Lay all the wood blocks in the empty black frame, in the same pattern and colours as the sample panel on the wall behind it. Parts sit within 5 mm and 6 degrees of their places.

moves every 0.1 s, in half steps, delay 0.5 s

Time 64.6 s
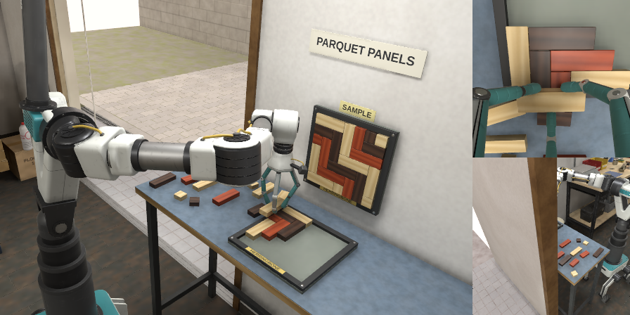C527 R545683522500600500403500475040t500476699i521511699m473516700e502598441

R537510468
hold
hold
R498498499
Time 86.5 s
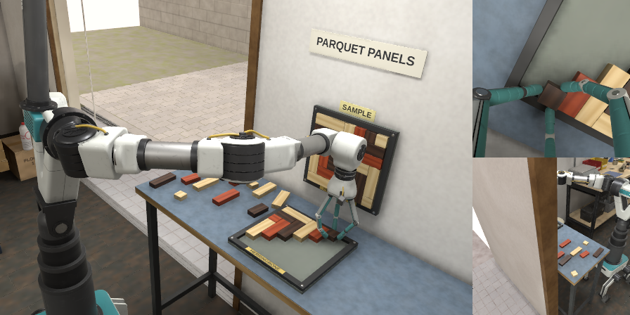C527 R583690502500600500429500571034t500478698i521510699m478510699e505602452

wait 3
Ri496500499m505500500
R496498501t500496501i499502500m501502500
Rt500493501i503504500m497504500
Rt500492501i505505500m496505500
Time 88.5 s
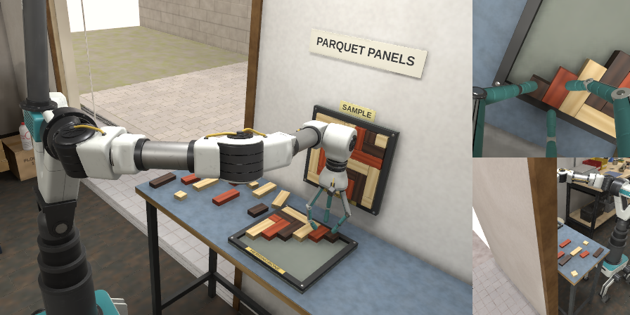C527 R571684507501600500432500574048t500469700i527515700m474515699e503598444

R340498567499514502500e501492504
R340498567499514502500e505490518
R340496567499514502500e507486530
R341498565501514503500e510490543
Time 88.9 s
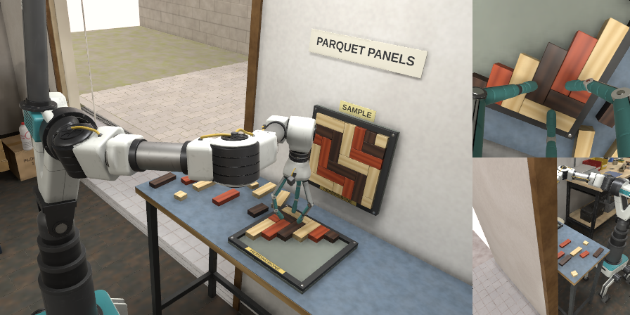C527 R545684518501600500438501579048t500469700i527515700m474515699e501595438

R342498568501512503500e512488556
R342498568502512501500e512484569
R340498567500514500500
R341498565499514502500
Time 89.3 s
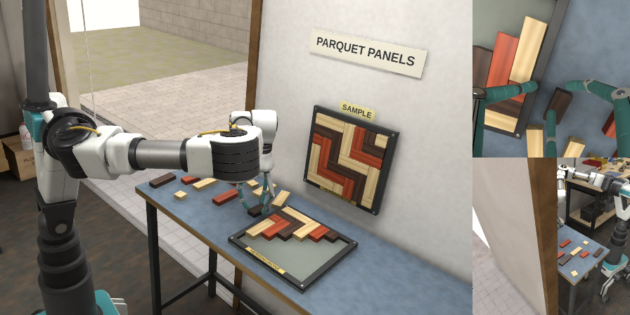C527 R519684529501600500445501583048t500469700i527515700m474515699e501593441

R343498566501514503500
R353504560501514503500e502488606
R367510555501514503500
R399514541499512502500
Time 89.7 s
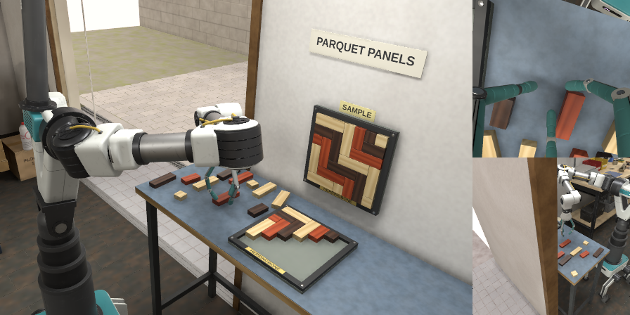C527 R492684541501600500451501587048t500469700i527515700m474515699e503590452

R430516528
R462512515502504501500
R481506507502502501500
hold
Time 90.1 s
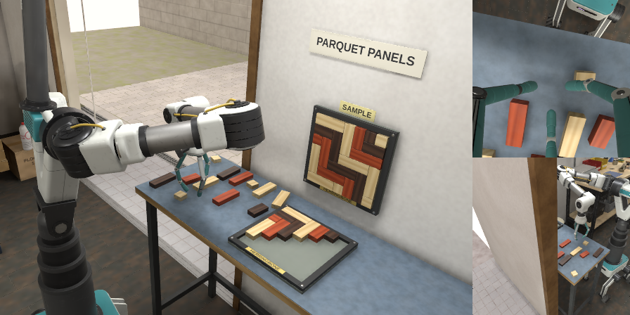C527 R468685551501600500459500591048t500469700i527515700m474515699e504587471

hold
hold
hold
hold
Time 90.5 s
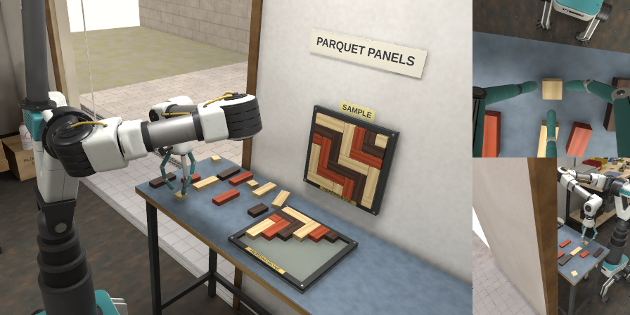C527 R459687555500600500462500592048t500469700i527515700m474515699e504588479

R500498500
hold
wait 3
R497516501t500499500i501500500m499500501
R497530501500502500500
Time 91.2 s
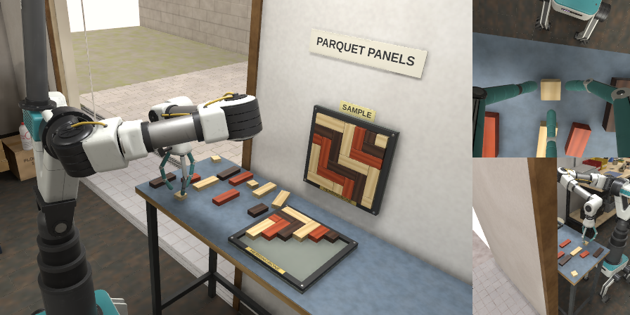C527 R459687555500600500462500592048t500469700i527515700m474515699e504588479

R497536501
R498528499
hold
R496506501
hold
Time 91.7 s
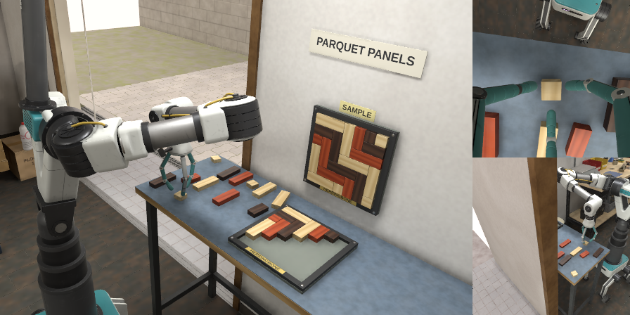C527 R459690555500600500462500593050t500469700i527515700m473516700e504590480

hold
hold
R498498499
Rt500505500i495498500m505497500
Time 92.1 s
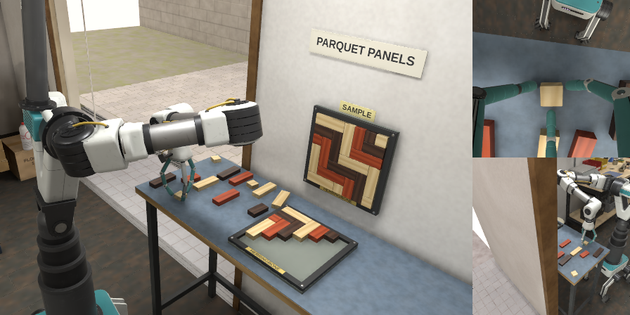C527 R459693555500600500463500593050t500469700i527515700m473516700e504592480

hold
Rt500505500i495498500m505497500
Rt500505500i495497500m505497500
Rt500502499i498498499m503498499
Rt500505499i494495498m506497498
R497484501
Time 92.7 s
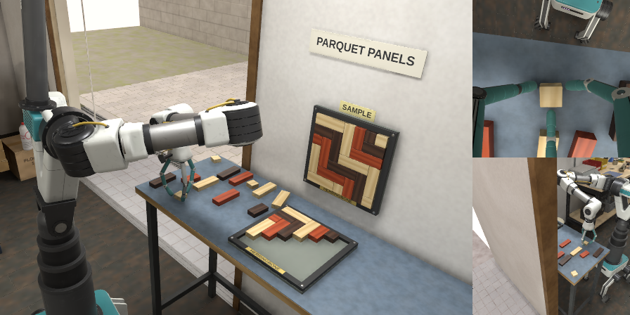C527 R459693555500600500463500593044t500471700i525514700m475514700e504593480

R497462501t500506499i493496498
R508444496500504500500m505497499
R525440487500512500500e494460460
R557452472498526499500e498470432
